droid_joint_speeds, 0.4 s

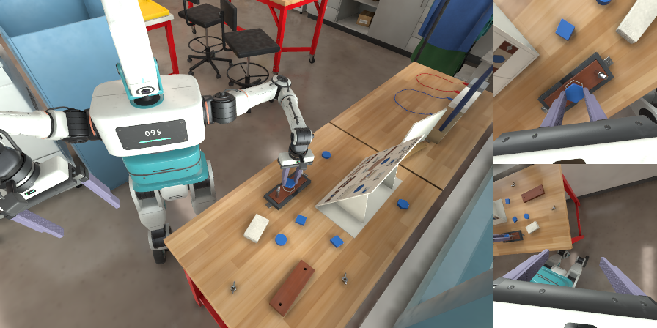R joints 141 38 -113 88 -40 94 -144, 420 -154 394, -3 26 -97, 19 -95 -26, 128. L joints 104 123 -109 130 80 -90 6, 201 489 61, 0 0 -100, -3 -100 0, 42. Torso joints 384. Base. Camera 810 101 948, -63 20 -75, 25 97 4

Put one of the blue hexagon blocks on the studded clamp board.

[0.00, 0.00, 0.00, 0.00, 0.00, 0.00, 0.00, 0.00, -0.05, -0.03, -0.14, -0.04, -0.09, 0.16, 0.01, 0.75, 0.000, 0.000, 0.000, 0.000]
